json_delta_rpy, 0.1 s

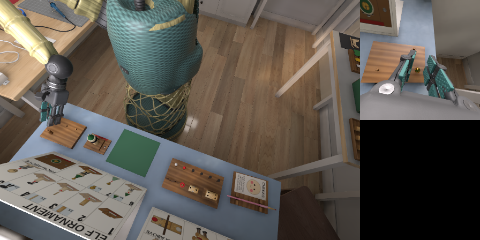R 592 -10 55, 68 11 -73, 16 -99 -1, 30. Base. Camera 521 574 734, -39 -24 -89, -65 76 8

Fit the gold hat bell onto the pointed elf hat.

{"arm": {"position": {"x": 0.3, "y": -0.3, "z": -0.8}, "grip": 0.00}}
